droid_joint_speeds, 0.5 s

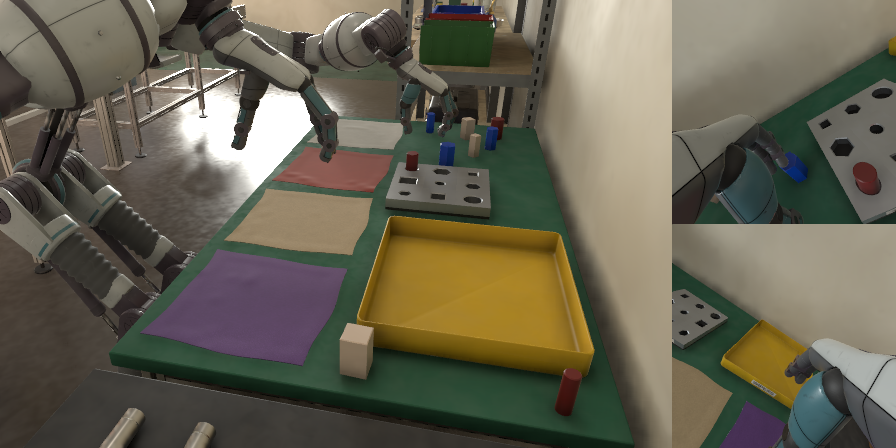R joints 101 76 -49 136 -111 87 -124, 583 -302 1036, 0 0 -100, 100 0 0, 119, tips 21 -13 152, 30 130 154, 6 130 155. L joints 90 55 -52 113 47 -84 53, 765 263 898, 0 -1 -100, -100 -8 0, 62, tips 21 -17 153, 30 -99 155, 5 -99 155. Torso joints 349. Base. Camera 840 -1034 1303, -20 86 -47, 97 23 0

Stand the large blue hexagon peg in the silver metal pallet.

[0.00, 0.00, 0.00, 0.00, 0.00, 0.00, 0.00, 0.00, 0.000, 0.000, 0.000, 0.000, 0.000, 0.000, 0.000, 0.000, 0.000, 0.09, -0.16, -0.05, -0.31, -0.02, 0.10, -0.16, 0.48, 0.000, 0.000, 0.000, 0.000, 0.000, 0.000, 0.000, 0.000, 0.000, 0.000, 0.000, 0.000, 0.000]
